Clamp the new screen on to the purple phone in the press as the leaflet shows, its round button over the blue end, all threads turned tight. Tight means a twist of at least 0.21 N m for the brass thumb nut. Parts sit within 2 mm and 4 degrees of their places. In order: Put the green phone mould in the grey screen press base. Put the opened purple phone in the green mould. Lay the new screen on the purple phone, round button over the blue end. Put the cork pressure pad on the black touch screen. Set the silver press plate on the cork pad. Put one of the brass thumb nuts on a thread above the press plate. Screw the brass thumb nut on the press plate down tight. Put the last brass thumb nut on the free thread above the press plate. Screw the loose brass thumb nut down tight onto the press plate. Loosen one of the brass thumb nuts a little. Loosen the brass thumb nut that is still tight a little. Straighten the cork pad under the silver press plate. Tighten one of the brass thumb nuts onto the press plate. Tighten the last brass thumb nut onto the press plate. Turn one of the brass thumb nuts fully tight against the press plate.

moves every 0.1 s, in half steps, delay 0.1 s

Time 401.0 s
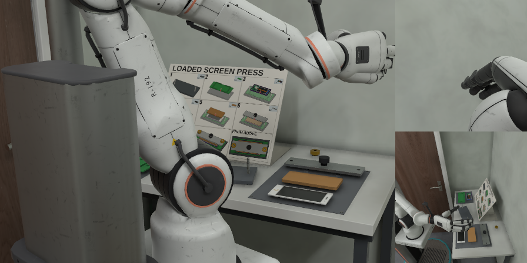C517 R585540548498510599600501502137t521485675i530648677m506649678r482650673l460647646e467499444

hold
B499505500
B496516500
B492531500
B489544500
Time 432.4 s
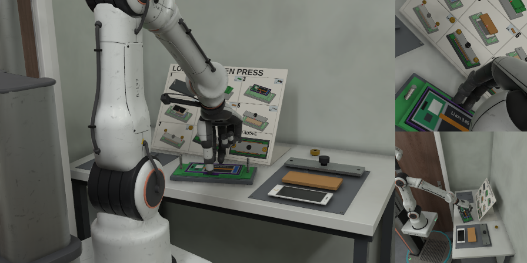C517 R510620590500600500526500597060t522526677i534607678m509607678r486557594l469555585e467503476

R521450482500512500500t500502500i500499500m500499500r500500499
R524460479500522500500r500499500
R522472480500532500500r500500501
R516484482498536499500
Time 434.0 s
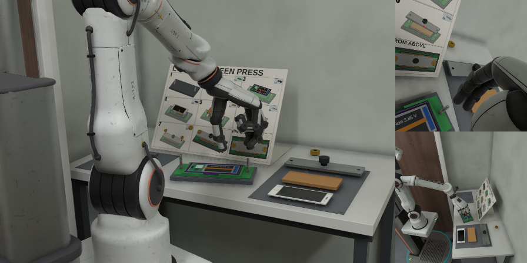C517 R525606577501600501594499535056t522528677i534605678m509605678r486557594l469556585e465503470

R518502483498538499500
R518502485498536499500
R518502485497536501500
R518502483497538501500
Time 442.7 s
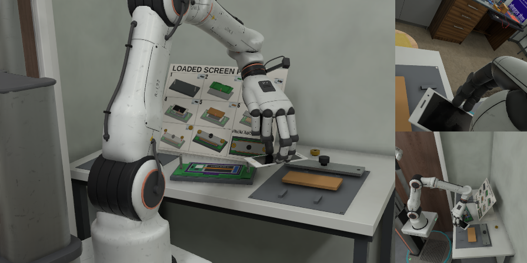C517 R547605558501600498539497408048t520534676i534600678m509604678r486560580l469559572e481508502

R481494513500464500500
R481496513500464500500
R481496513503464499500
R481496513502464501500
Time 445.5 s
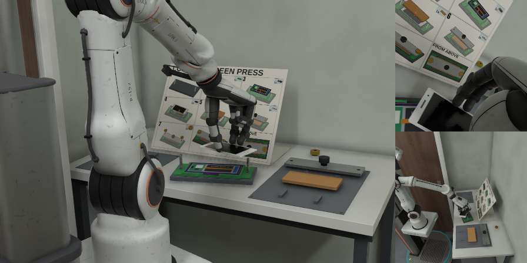C517 R519606582502600500569498572048t520534676i534600678m509604678r486560580l469559572e463503466

R485508512502464501500
R485510514502464501500
R483512513502464501500
R482518515501466503500
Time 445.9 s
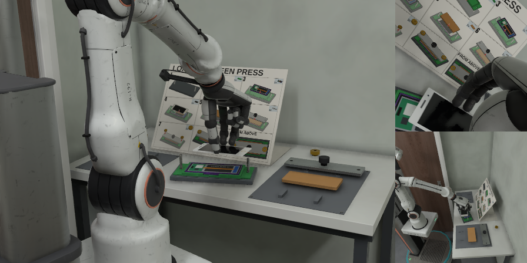C517 R515608585502600500545499589048t520534676i534600678m509604678r486560580l469559572e463503467

R480532516501472503500
R479544518501482503500
R484544511501490503500
R492536504
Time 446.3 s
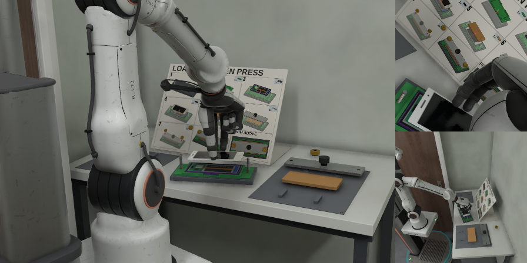C517 R510616589502600500524499597048t520534676i534600678m509604678r486560580l469559572e467503475

R498520499
hold
hold
hold
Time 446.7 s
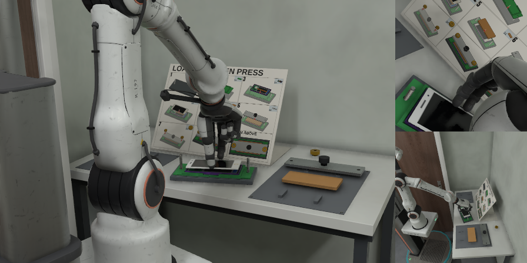C517 R509620590501600501524499597048t520534676i534600678m509604678r486560580l469559572e467503476

R500502500502502501500
R502506501501504503500
R502508501
R501506498
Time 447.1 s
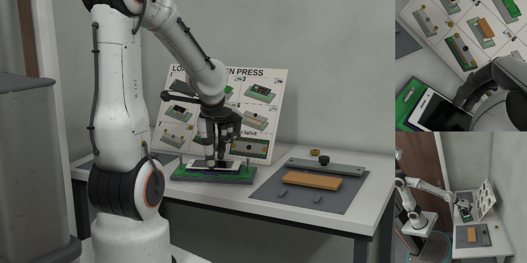C517 R509621590500600501526499597048t520534676i534600678m509604678r486560580l469559572e468503477

R501506498500502500500
R501506498
hold
R501502498
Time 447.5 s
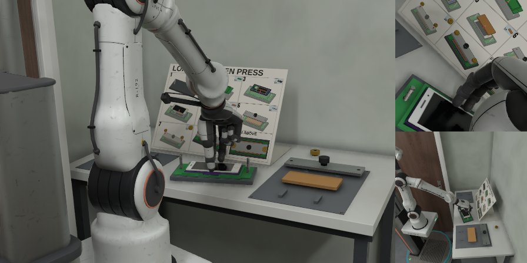C517 R509623590500600501526499596048t520534676i534600678m509604678r486560580l469559572e468503478

R501498498
hold
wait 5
R498498499500498500500
R498500499
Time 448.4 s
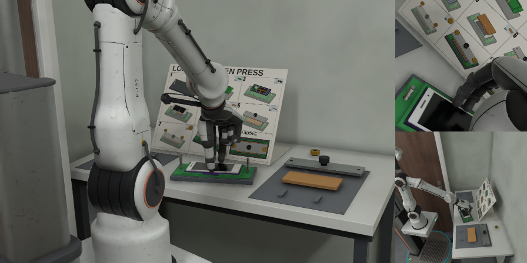C517 R509623590500600501526499596048t520534676i534600678m509604678r486560580l469559572e468503478

R501502498
hold
R501502498
hold
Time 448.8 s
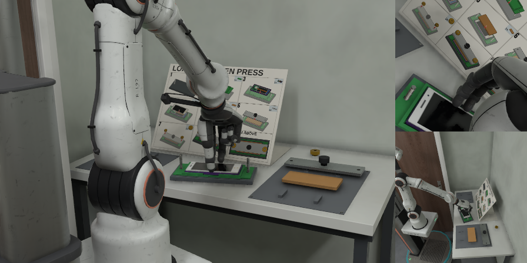C517 R509623590500600501526499597048t520534676i534600678m509604678r486560580l469559572e468503478

hold
R501498498
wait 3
Rt502512498r500501500
Rt502506499i500497499m500496499r500500504l501498503
Rt502498500i500502500m500499500r500498505l501499506
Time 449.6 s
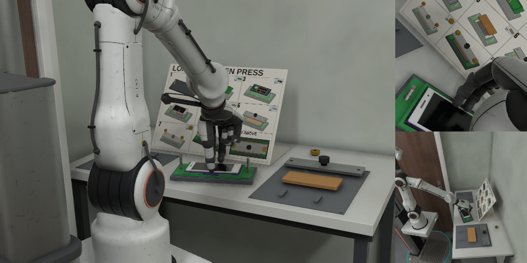C517 R509623590500600501526499597048t520534676i534600678m509604678r486560580l469559572e468503478

Rt501494500i500505500m500501500r500497511l501497510
Rt501494500i500506500r500499506l501498509
Ri500504500r500500503
Ri500501500r500500503
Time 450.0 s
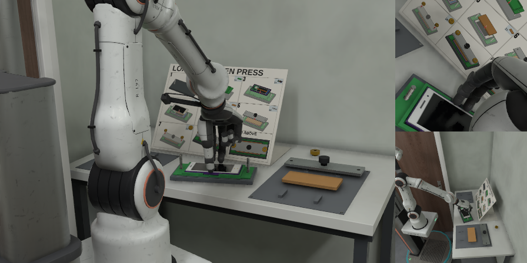C517 R509623590500600501526499597056t521528676i534605678m509605678r486558590l470556583e468503478

Rl500500501
Rr500500503
Rr500500502
hold
hold
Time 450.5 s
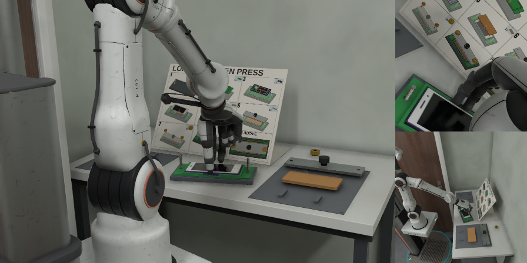C517 R509623590500600501526499597057t521527676i534605678m509605678r486557593l470556585e468503478

R508482496t500496500i500504500m500505500
R520464492t500490500i500510500m500511500
R546458482500504500500t500490500i500510500m500510500
R577464471500506500500
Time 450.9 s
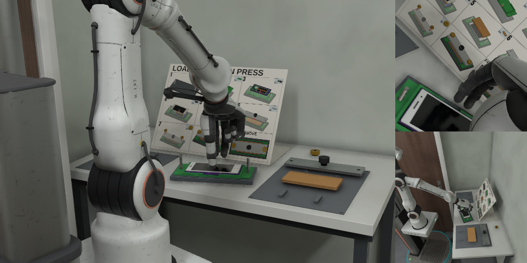C517 R514617588500600501527499596074t521519677i534614678m509615678r486557594l470556585e467503475

R594476466500510500500
R601488464500512500500
R605496464498512499500
R606500462499514497500
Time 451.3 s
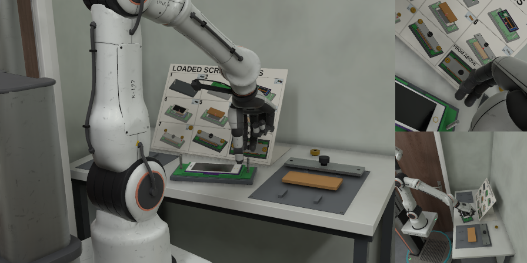C517 R533613582499600502533498594078t521517676i534616678m509616678r486557594l470556585e468503477

R603502463499514497500
R601502462499514497500
R601506464499512497500
R592512465499512496500
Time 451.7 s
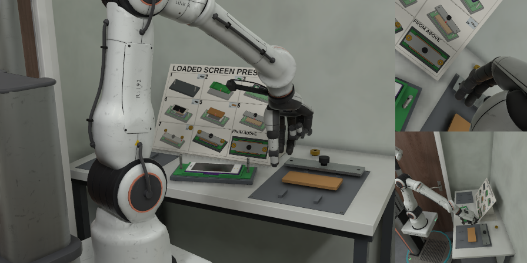C517 R556614574499600502543499590078t521517676i534616678m509616678r486557594l470556585e475503482

R580518470499510496500
R563524477499506497500
R541530484499504497500
R520528492
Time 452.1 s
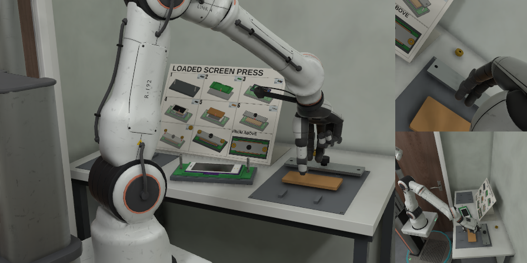C517 R572618569500600501548499588078t521517676i534616678m509616678r486557594l470556585e484505486

R506516496
R501504498
hold
hold
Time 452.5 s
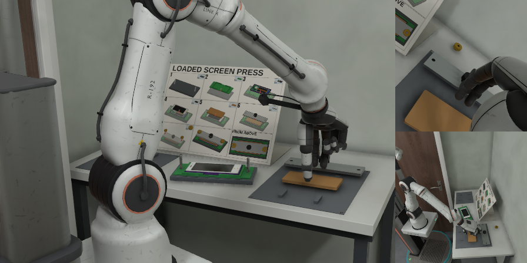C517 R574621568501600501548498588078t521517676i534616678m509616678r486557594l470556585e487506487

hold
R496508501
R496518501499500502500
R496522499
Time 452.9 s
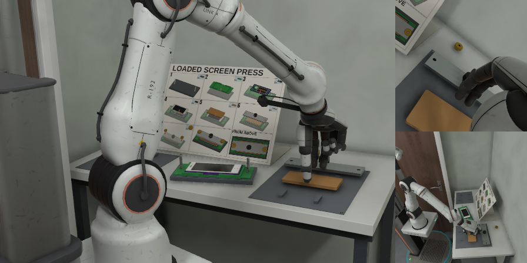C517 R573624568501600501548499588078t521517676i534616678m509616678r486557594l470556585e488506488

R498518499
R498512499
R499510497
R501508498
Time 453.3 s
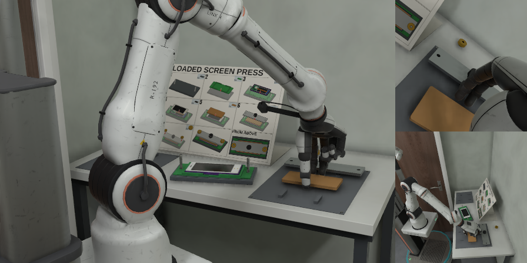C517 R573627568500600501548499588078t521517676i534616678m509616678r486557594l470556585e489507489

R501506498
hold
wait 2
Rt500507500i500495500m500495500
hold
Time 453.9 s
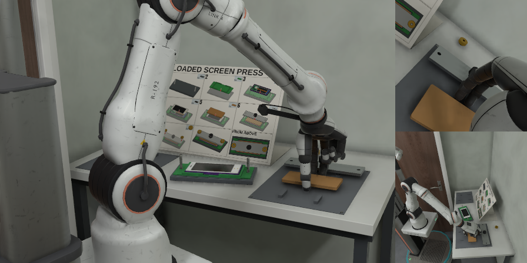C517 R573628568500600501548499588078t521517676i534616678m509616678r486557594l470556585e490507489

Rt500506500i500495500m500495500
Rt500504500i500495500m500495500
Rt500499500i500495500m501500500
Rt500503500i500499500m500499500r500500499
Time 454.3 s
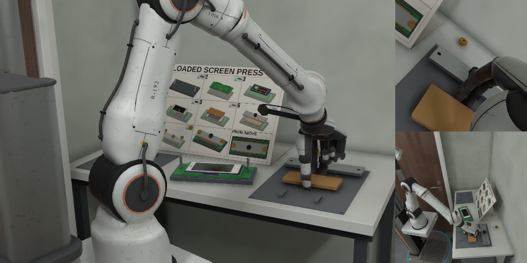C517 R573628568500600501548499588067t522522677i534610678m509610678r486557594l470556585e490507489

Rt500509499i499498499m500497499r500500496l501501497
Rt501514498i499496499m500494498l501501496
Rm500495499r500500496
Rt501512499i500493500m500493499r500500496l501501496
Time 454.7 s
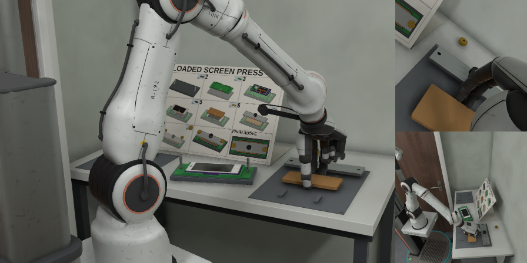C517 R573628568500600501548499588065t522524676i533610678m509610677r486557590l470556581e490507489

Rr500500496
Rr500501496l500501497
Rt501513498r500501496l500501497
R498488499
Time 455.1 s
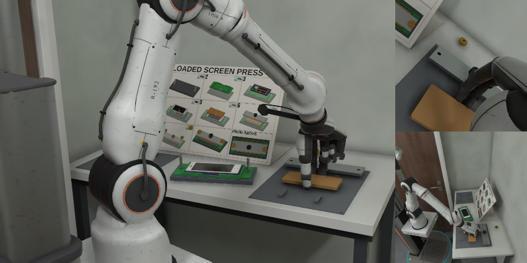C517 R573628568500600501548499588065t522524677i534609678m509609678r486558586l470557578e490507489

R496466499r500501496l500501497
R486440504
R470420509500498500500r499501497l500501497
R448420516500494500500
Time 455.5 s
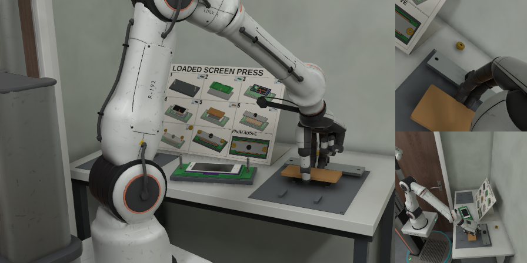C517 R572621569500600501548499588065t522524676i534609678m509610678r486559581l469559574e486506487

R425434523500490500500r499502499
R410456529500488500500
R400474534499486502500
R396488535499486502500
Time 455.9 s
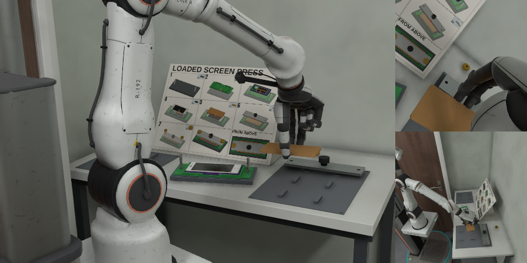C517 R557607574502600501543498590065t522524676i534609678m509610678r485560580l469560572e474503480

R396496535499486502500
R396502535501486503500
R396506535501486503500
R399514531501486503500
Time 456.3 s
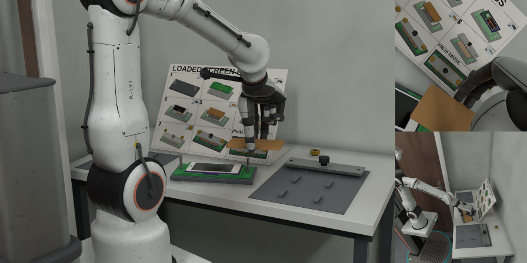C517 R532606582502600501532498595065t522524676i534609678m509610678r485561580l469560572e466503473

R403526531499486502500
R422540526501490504500
R444550517501494504500
R465552509
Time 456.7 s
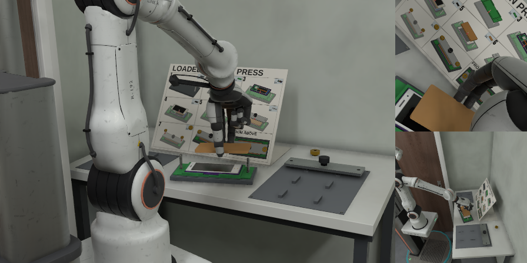C517 R513613589501600501524499597065t522524676i534609678m509610678r485561580l469560572e466503474

R484544505
R494530500
R499512497502500501500
hold
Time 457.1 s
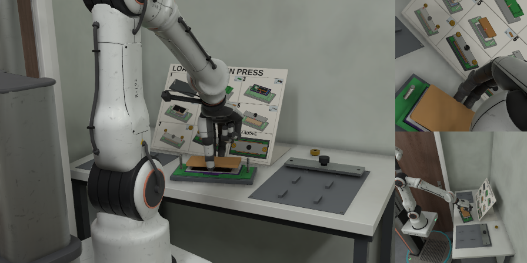C517 R509621590501600501523499597065t522524676i534609678m509610678r485561580l469560572e468503477

R501498498
hold
R501500498
R502504501501500503500
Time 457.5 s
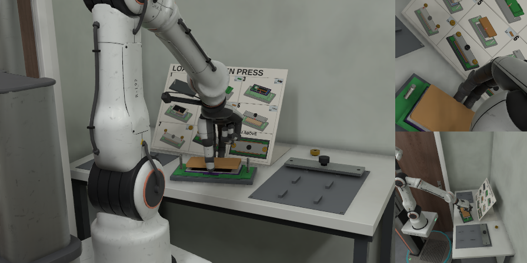C517 R509621590501600501523499597065t522524676i534609678m509610678r485561580l469560572e468503477

R502506501503500503500
R501504498
R501504498
R501504498
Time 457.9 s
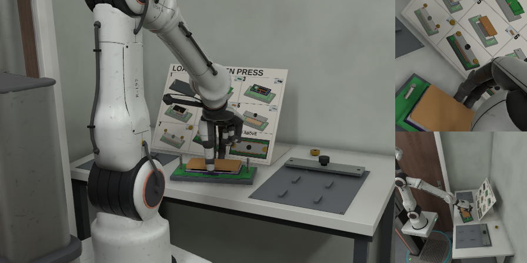C517 R509623590499600502523498597065t522524676i534609678m509610678r485561580l469560572e469503478

R501504498
R501504498
hold
hold
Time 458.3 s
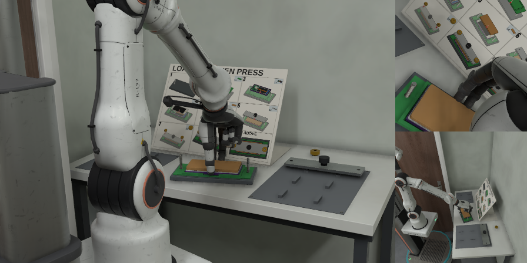C517 R510624590499600502523498597065t522524676i534609678m509610678r485561580l469560572e469503479

hold
Rt500506499i499497499m500497499
Rt500499500i500499500m500499500
Ri500501500m500501500
Rt500499500i500502500m500502500
Rt500499500i500503500m500503500
Rt500498500i500503500m500503500
Rt500493500i500507500m500506500r500499502l501497503
Rt500494500i500505500r500497509l501496505
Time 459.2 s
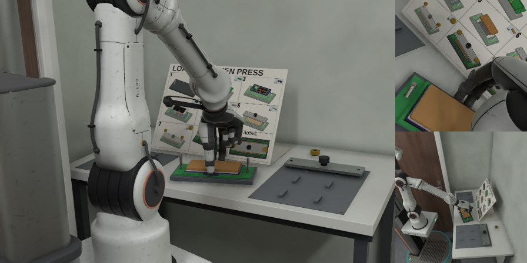C517 R510624590499600502523498597072t521520676i534613678m509613678r485560580l469559572e469503479

Rl501497508
Rr500499504
Rr500500503
Rr500500503l501500503
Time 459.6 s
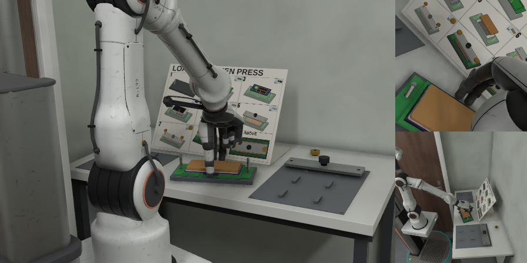C517 R510624590499600502523498597081t521515676i534617678m509618678r486558588l469556580e469503479

Rr500499504
Rr500500503l500500503
Rr500500503l500500502
R503488499
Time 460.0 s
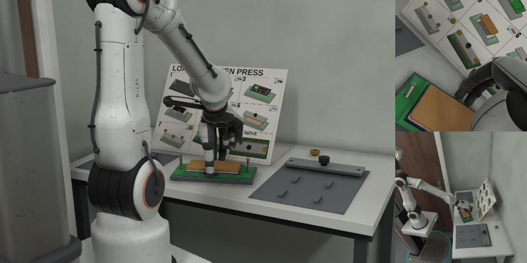C517 R510624590499600502523498597082t521515676i534617678m509618678r486557593l470555584e469503479

R507468498r500500501
R525452500t500506500i500495500m500494500
R554448501500502500500t500512500i500489500m500489500
R582458502498506499500t500512500i500488500m500488500
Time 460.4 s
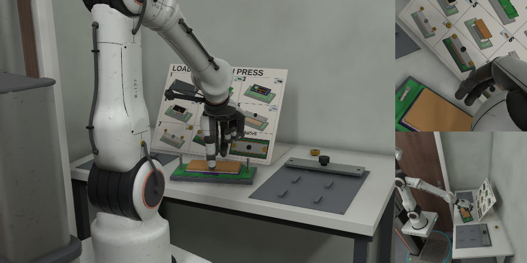C517 R512618590499600503523498597079t521516676i534616678m509616678r486557594l470555585e468503477

R598474503498510499500t500511500i500488500m500488500
R606484504498512499500t500509500i500494500m500495500
R606494504498512499500t500507500i500494500m500495500
R608498505498514499500t500502500m500497500
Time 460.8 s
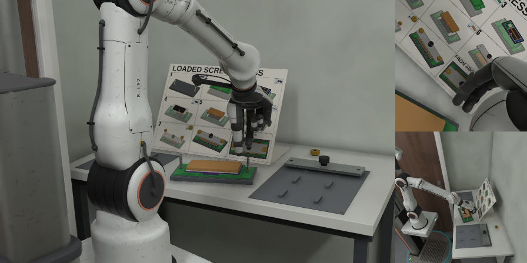C517 R535611591499600501531499595049t522532677i534601678m509602678r486557594l470555585e475504485

R604500503499514497500t500499500i500498500m500499500
R604498503499512497500t500503499i499497499m500497499r500500498l501500499
R604498503499512497500t500501500i500499500m500499500r500499500l501500500
R604502505501512498500t500502500i500498500r500500499
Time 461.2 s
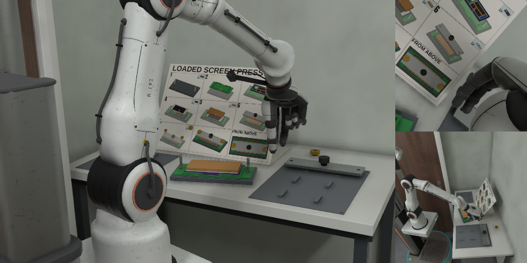C517 R556611592498600500538501592044t522534676i534598678m509599678r486557594l470555584e483506492

R600504504501512496500t500506499i500497499m500497499r500501497l500501498
R590506503499510496500t500500501i500501500m499500500r500500501l500500501
R575508502499508496500t500498500m500501500l500500501
R556514502t500497501m500502501r500500502
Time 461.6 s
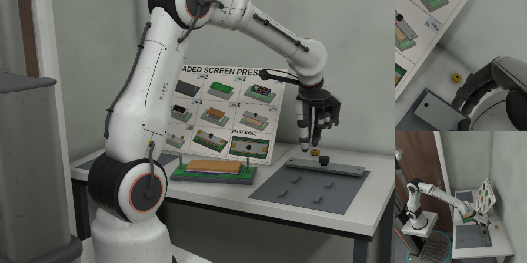C517 R580613594498600499547502588039t522537676i534596678m509597677r486557593l470556584e498513501

R535518501t500499500
R518516502
hold
hold
